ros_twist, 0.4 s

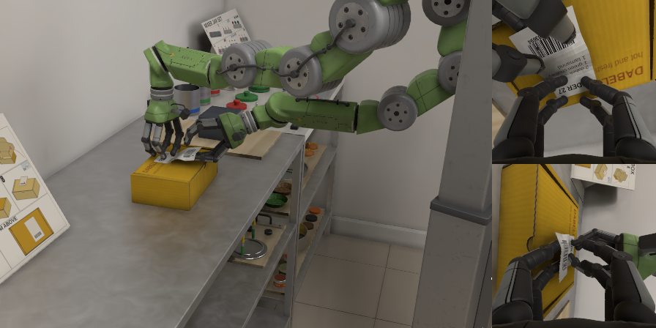R 600 102 120, 63 68 -37, 31 22 93, 29, tips 18 -25 146, 18 19 146, -18 18 146, -18 -24 146. L 674 133 96, 0 0 -100, -1 100 0, 19, tips 18 17 147, 18 -17 147, -18 -17 147, -18 18 147. Base. Camera -418 1240 720, 55 -74 -39, -80 -60 3

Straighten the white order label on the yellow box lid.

right_twist: {linear: {x: 0.001, y: -0.001, z: 0.001}, angular: {x: 0.00, y: 0.00, z: 0.00}}
right_gripper: {position: 0.000}
right_thumb: {thumb_x: 0.000, thumb_y: 0.042, thumb_z: -0.011}
right_index: {index_x: 0.000, index_y: -0.051, index_z: -0.019}
right_middle: {middle_x: 0.000, middle_y: -0.052, middle_z: -0.018}
right_ring: {ring_x: 0.000, ring_y: 0.057, ring_z: -0.015}
left_twist: {linear: {x: 0.001, y: 0.000, z: -0.001}, angular: {x: 0.00, y: 0.00, z: 0.00}}
left_gripper: {position: 0.028}
left_thumb: {thumb_x: 0.002, thumb_y: 0.001, thumb_z: 0.000}
left_index: {index_x: 0.000, index_y: 0.000, index_z: 0.000}
left_middle: {middle_x: 0.000, middle_y: -0.004, middle_z: 0.001}
left_ring: {ring_x: 0.000, ring_y: 0.000, ring_z: 0.000}
cmd_vel: {linear: {x: 0.000, y: 0.000}, angular: {z: 0.000}}
